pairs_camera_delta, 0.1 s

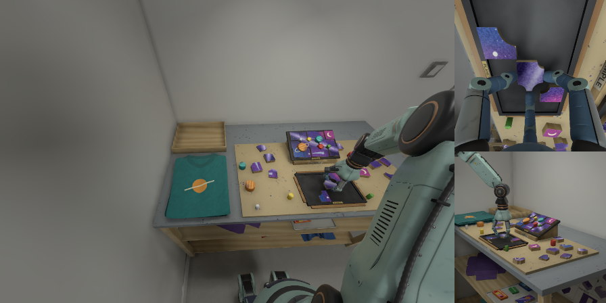R 502 150 712, 0 68 74, 45 -66 60, 43, tips 0 -32 147, 27 17 147, -23 13 145. Base. Camera 678, 0 -68 -74

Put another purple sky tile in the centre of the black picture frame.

position x=+2 y=+3 z=+3 rotation rx=+0.5 ry=-1.4 rz=-0.1 grip=-15 thumb thumb_x=+0 thumb_y=+4 thumb_z=-1 index index_x=-4 index_y=-5 index_z=-1 middle middle_x=+0 middle_y=+0 middle_z=+0 | base forward=+0 left=+0 turn_left=+0.0
